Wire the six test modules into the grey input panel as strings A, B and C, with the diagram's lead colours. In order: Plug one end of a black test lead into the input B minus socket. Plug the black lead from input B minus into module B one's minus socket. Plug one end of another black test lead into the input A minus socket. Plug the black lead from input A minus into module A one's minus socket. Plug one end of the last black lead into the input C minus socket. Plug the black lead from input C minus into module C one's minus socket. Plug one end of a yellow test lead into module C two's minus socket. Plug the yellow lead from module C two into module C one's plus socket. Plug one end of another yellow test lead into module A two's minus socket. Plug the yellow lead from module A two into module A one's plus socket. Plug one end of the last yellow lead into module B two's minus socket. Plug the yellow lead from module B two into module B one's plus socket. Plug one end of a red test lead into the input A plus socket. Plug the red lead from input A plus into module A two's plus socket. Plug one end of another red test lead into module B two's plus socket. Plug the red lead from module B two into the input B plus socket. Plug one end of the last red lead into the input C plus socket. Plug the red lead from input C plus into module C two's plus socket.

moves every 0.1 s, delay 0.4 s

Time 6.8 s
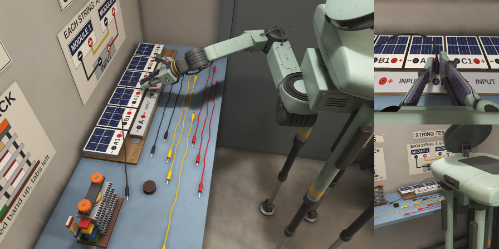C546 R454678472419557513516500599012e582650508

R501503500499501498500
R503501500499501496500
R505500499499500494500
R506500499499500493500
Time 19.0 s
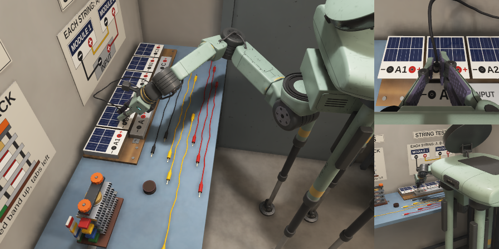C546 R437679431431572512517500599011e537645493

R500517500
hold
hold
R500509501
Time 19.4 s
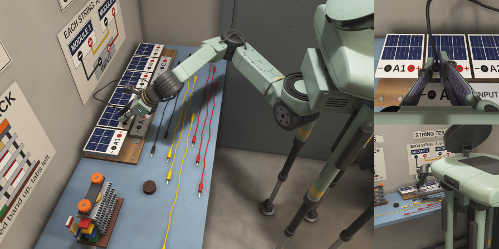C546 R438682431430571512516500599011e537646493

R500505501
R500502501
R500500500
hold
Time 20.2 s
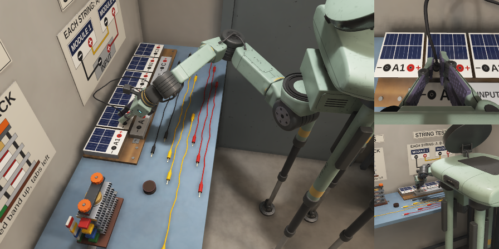C546 R438682431431572512517500599011e537647493

hold
R503492499500501499500
R508478498500502498500
R514462496499505496500
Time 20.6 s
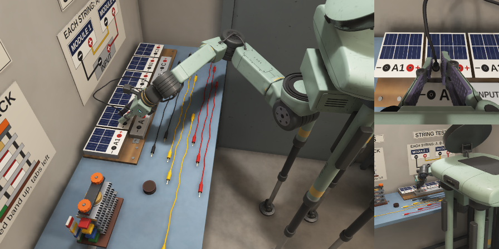C546 R438682431431572512517500599020e537647493

R520450494498510494500
R524448489497516491500e490456478
R525454484495523488500
R525464480493528486500
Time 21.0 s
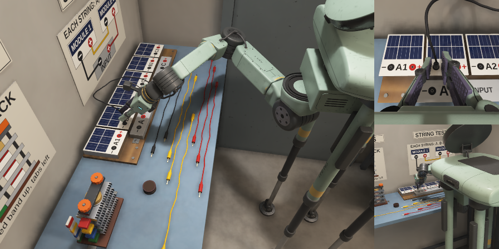C546 R440676430433573513518500598020e537644493

R523478480492529485500
R520488480491530486500
R518496479490531488500
R516503479489531489500
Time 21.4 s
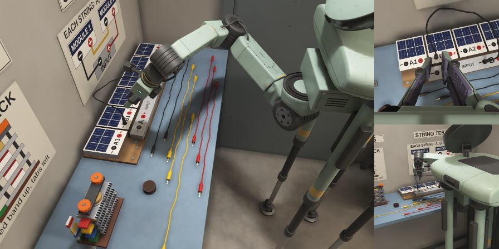C546 R449657426448582524543501590020e533628485

R514508481488530491500
R513515482487530493500
R512522483486530495500
R510533485486530496500
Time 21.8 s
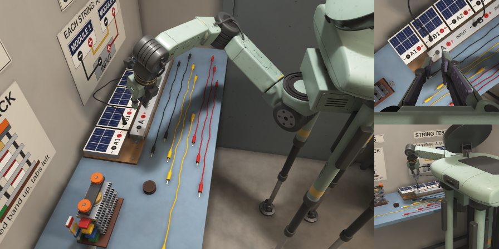C546 R459653416479594527580500560020e523620470

R508544488487530497500
R506548492489526498500
R504547495491521500500e501528517
R501538498494514500500
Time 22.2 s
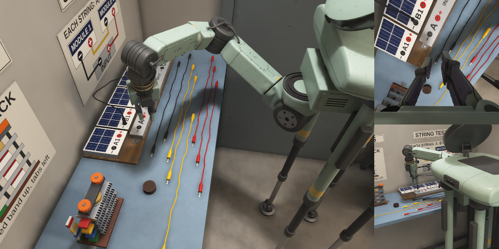C546 R463659410495599516596501527020e521622468

R500530499496509500500
R500519500498505500500
hold
R500501500500501501500
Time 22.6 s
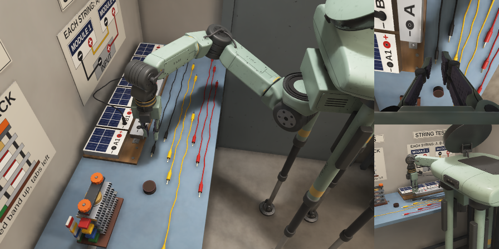C546 R465680407500600502600500492020e520634476

hold
hold
hold
R500507502
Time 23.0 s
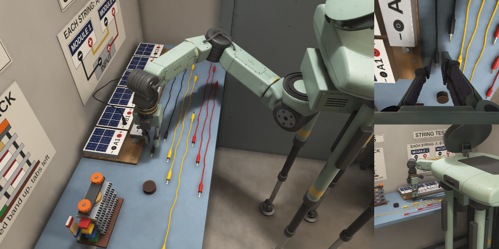C546 R465685407500600500599500487020e521637477

R501515504
R501520505500501500500
R501519504
R500515503
R500511501
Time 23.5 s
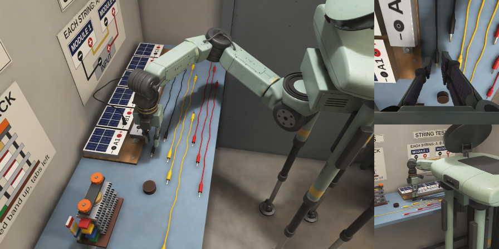C546 R465685407500600500599500487020e521637477

R500506500
R500502500500500500488
R500500500
hold
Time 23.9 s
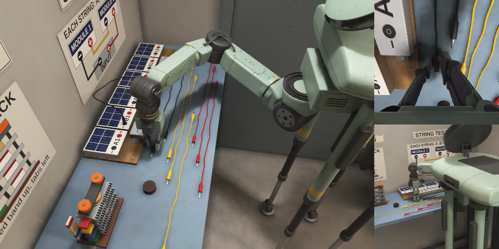C546 R466693409500600500599500486020e522640479

hold
R500497500500499500500
R499485501502495499500
R498469503504490499500
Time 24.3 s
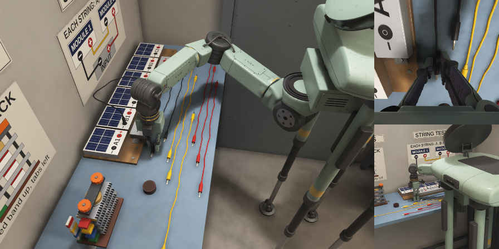C546 R466695409500600500599500486012e522641480

R496452504507484500500e496476486
R495442506509479500500
R493440507512475501500
R490445509515473502500
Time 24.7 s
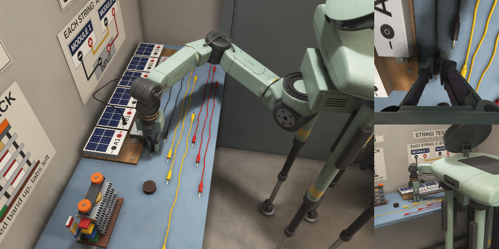C546 R465692409500600501599500488011e521640479

R488457511516472505500
R486467513517472506500
R485478514517472508500
R484485514516472510500
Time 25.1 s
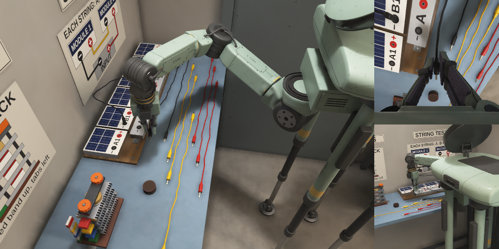C546 R463671412498599513599500516011e521628473

R483492515515472512500
R483497516514473513500
R483503514513473515500e519512527
R484509513511473515500e515531534
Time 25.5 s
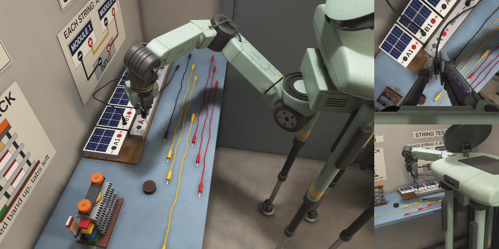C546 R458656416481593531585500553011e522619468

R485518513509474516500e518540538
R486526511507475516500
R490533508505479514500
R493537504503483511500
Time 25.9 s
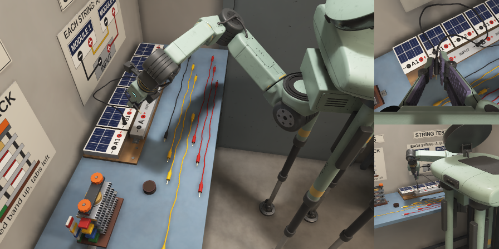C546 R451655422451580535558500581011e529619476

R497532502501489507500
R499524500500494504500
R500513500
R500505500500499500500
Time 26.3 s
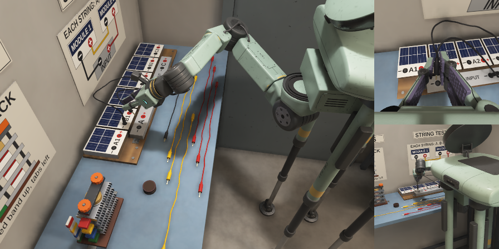C546 R445664427425563522527499596011e537634490

hold
hold
R504504500
R508509500
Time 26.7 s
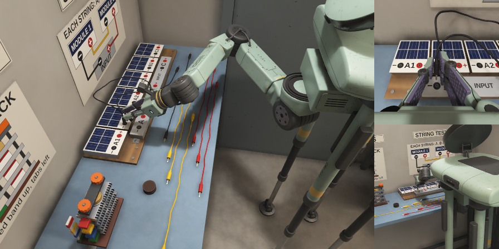C546 R444674427419557514517500599011e541643495

R508510500
R504508500
R501506500
R501506500
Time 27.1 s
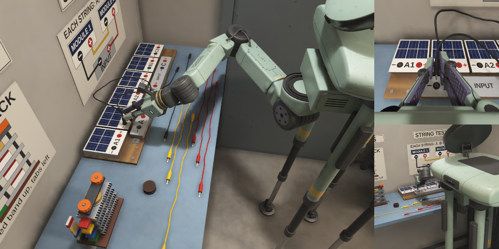C546 R445675427419557513516500599011e542643496

R501506500
R501505500
R501503500500500498500
R503502499500500496500
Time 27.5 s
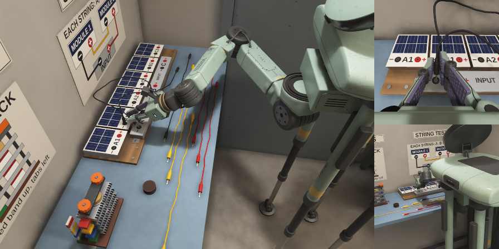C546 R447679427419557513516500599011e542646496

R504500499499500494500
R506500499499500493500
R506500500499500493500
R506499499499500493500
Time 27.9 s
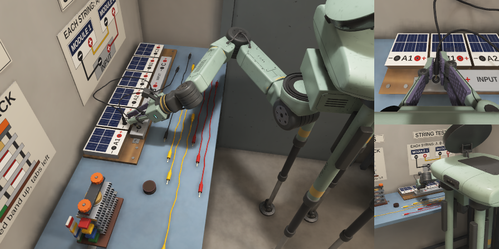C546 R447680427419557513516500599011e542646497

R506499499499500493490
R506499499499500494500
R505500500499500495500
R504500499499500495500
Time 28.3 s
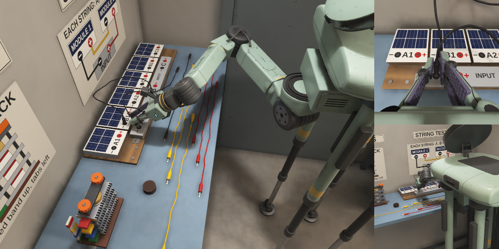C546 R449679426424564513516500599012e542644496

hold
hold
hold
R501501500
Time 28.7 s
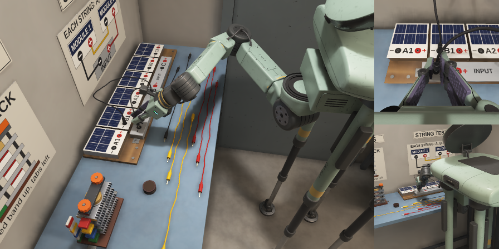C546 R451679426430570511516500599011e542642495

R500501500
R500502500
R500503500
R500505500
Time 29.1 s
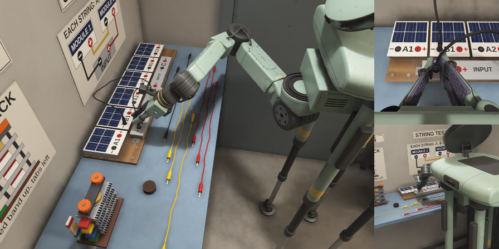C546 R451679426431572511516500599011e542642495

R500507500
R500509500
R500507500
hold
hold
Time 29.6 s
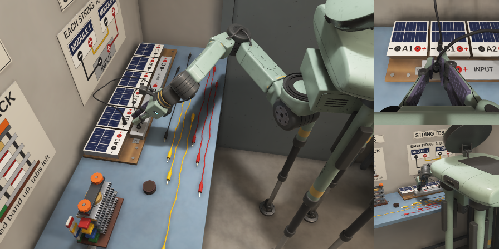C546 R451679426431572511516500599011e542642495

R500508501
R500511501
R500514501
R499516501
R499515501
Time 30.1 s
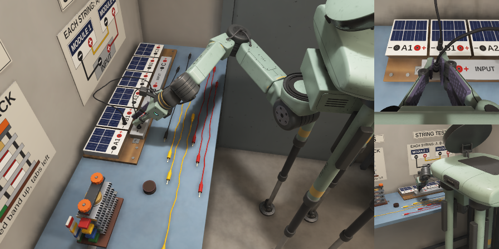C546 R451681426431571512516500599011e542643495

R499515501
R499516501
R499514501
R499507501
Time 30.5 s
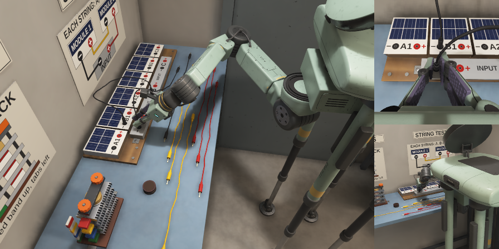C546 R451682426430571511516500599011e542644496

R500503501e500496499
R500500501
R500498501
hold
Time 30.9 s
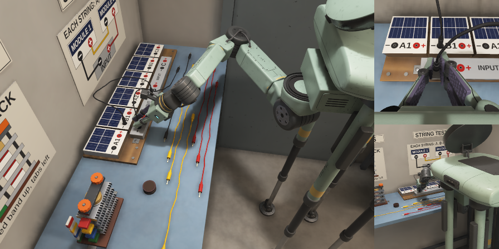C546 R451684426430571512516500599011e541645496

hold
R500498501500500500510
R500498501500500500509
hold
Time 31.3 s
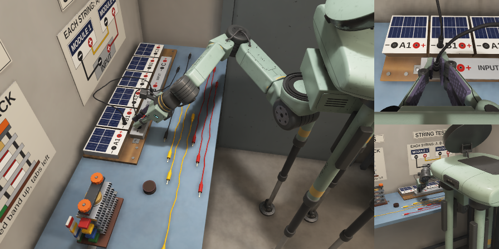C546 R451684426431572511516500599011e542643496

hold
R501498500
R505485499500499499500
R510470499500498498500
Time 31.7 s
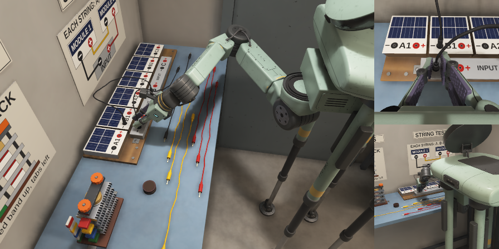C546 R451683426431572511516500599019e542643496

R517454502499495496500
R522446508499492494500
R525447522499487491500
R524455536500483490500
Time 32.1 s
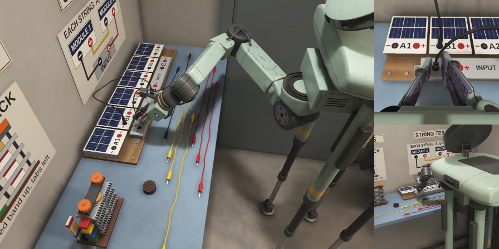C546 R452681426432572511516500599020e542642496

R522470551500480489500e535516516
R520483560501479488500e528523514
R518494566502478488500
R517498567503478488500
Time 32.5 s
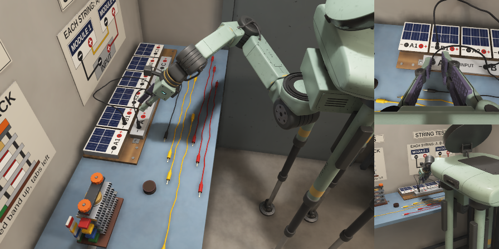C546 R462659432438579501502500600020e555636500

R516501568504479489500
R516502569505479489500e510495501
R516502568505478489500e514476497
R516501568506478489500e513464493
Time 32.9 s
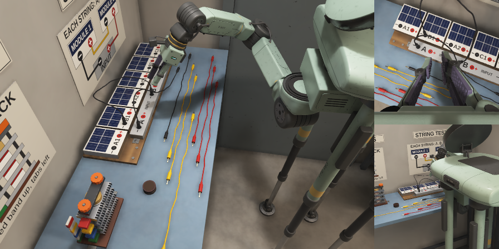C546 R468652452451587488476500597020e564643504

R516502569508478490500e505468492
R516506566509479491500e495482494
R515516565510476491500e492489495
R514528559510474492500e493495497
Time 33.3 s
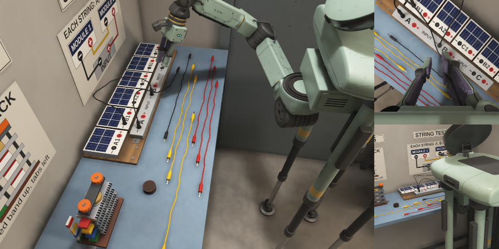C546 R474652480470593481448500585020e569642505

R511543548511473493500
R508553534510475494500e503509503
R504553518509480496500e506511505
R502547509507484498500e508512505
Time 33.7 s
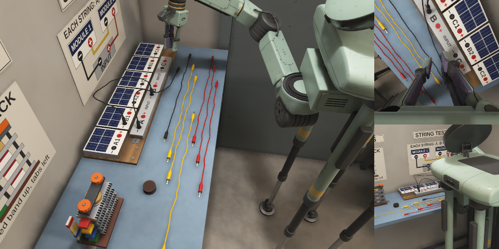C546 R480654507487598485424500565020e569632502

R500536502505488499500e506514505
R500525501503492499500
R500513500
R500505500
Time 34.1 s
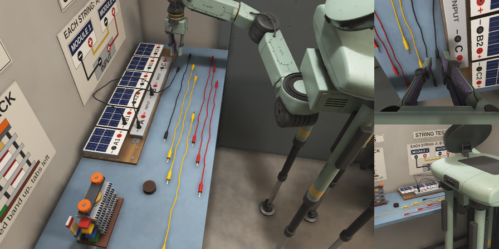C546 R484673522499600495406501535020e569635503

hold
hold
R499504499
R499509497
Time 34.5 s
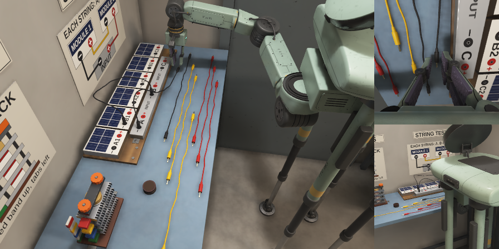C546 R484685522500600500403500523020e571640505

R499514496
R499517496
R499515497500501500500
R499512497
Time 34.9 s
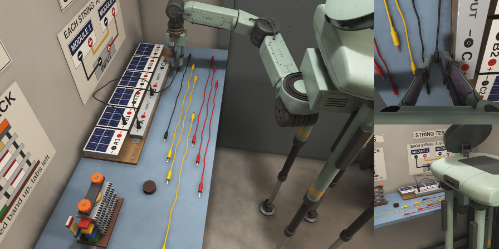C546 R483685522500600500403500523020e571640505

R500509498
R500507499
R500504501
R500502500500500500488
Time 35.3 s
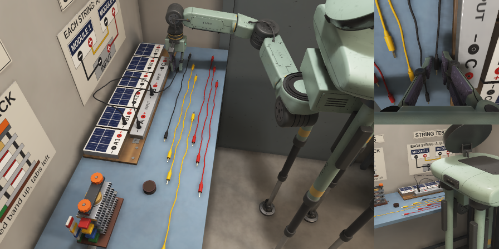C546 R483691521500600500403500524020e571643506

R500500500
hold
hold
hold
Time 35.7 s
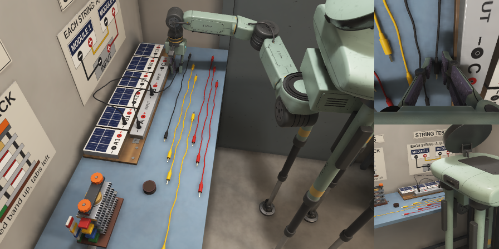C546 R483694520500600500403500524020e571644506

hold
R500498500500501500500
R498484497498505501500
R496467493496510502500
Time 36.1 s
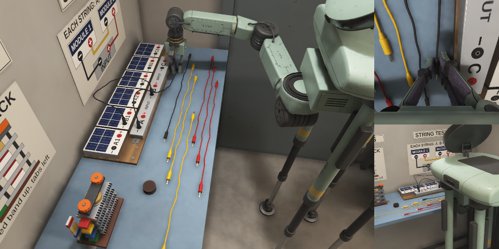C546 R483694520500600500403500524012e571644506

R494448488493516503500
R492439483492521504500
R488438475490523505500
R482443465490524506500
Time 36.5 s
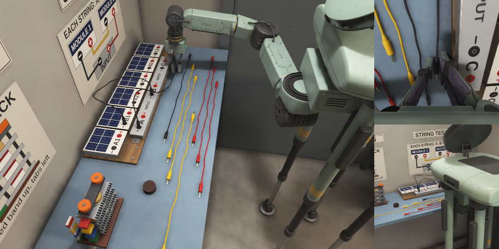C546 R482690520499600498404500528011e571643506

R476453454489523508500
R473468446490521509500
R470482441491519509500
R467492436491518510500
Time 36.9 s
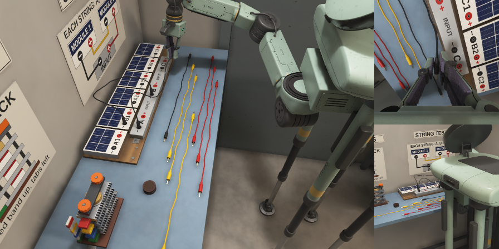C546 R478663509489599486419500559011e568632502

R466498435492516510500
R468500437493516511500
R468500437494515511500e489502498
R467501435494516512500e483503497
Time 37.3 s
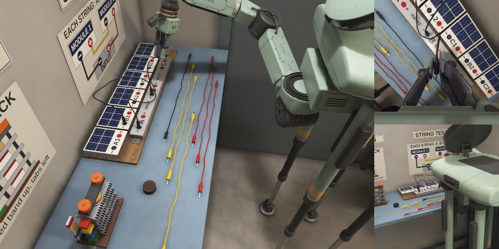C546 R468654489475595480437500577011e568629501

R467501437495515511500e478502495
R467500435496515512500e471501492
R467500436497515512500e463505489
R467501437497515512500e458503484
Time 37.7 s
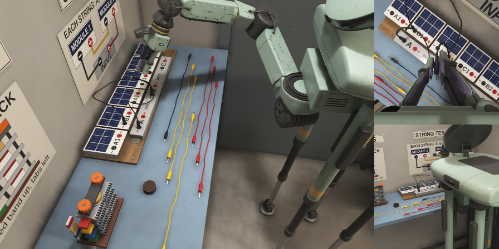C546 R455654463458588479455500589011e564628500

R466503436498516513500e451504478
R467505436499517514500e446507472
R470516442499517514500e446512469
R473527448500517513500e450508465
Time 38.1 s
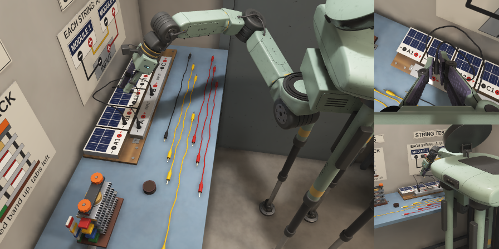C546 R442654437441579485476500597011e553629496

R480536462501515512500
R488539476501512510500
R494536489501508507500
R497528496501505504500
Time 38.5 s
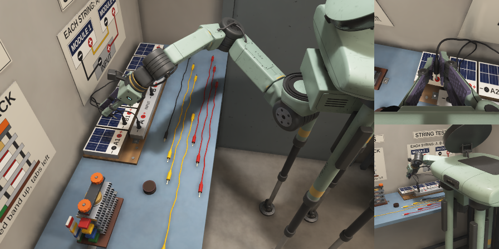C546 R429660410425566502503500600011e527632481

R500515499
R500506500500501500500
hold
R500500500
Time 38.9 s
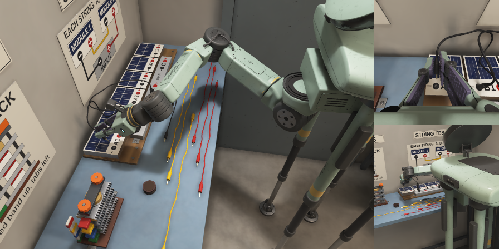C546 R426672403419558513515500599011e519635475

R501500500
R504504499
R508508499
R508510499
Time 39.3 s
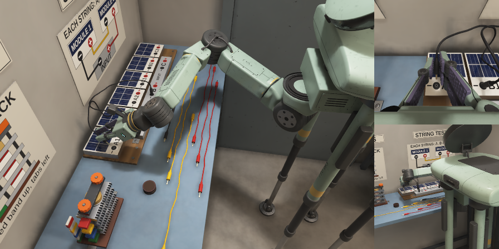C546 R426675403419557514517500599011e518637474

R505508499
R502506500
R501506499
R500506500
